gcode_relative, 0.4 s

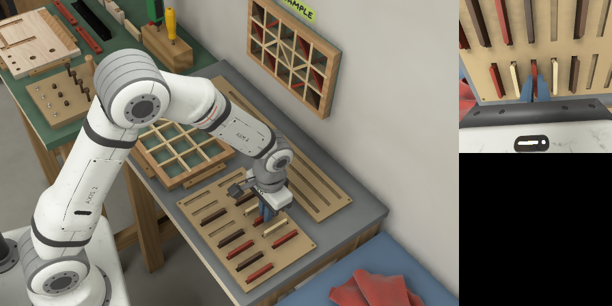R 522 46 18, -1 0 -100, -27 96 0, 7. Camera 196 -602 1049, 23 62 -75, 94 -34 0

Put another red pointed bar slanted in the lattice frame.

G91 G1 X-14.8 Y26.2 Z36.6 A0.0 B0.0 C5.0 S0.0
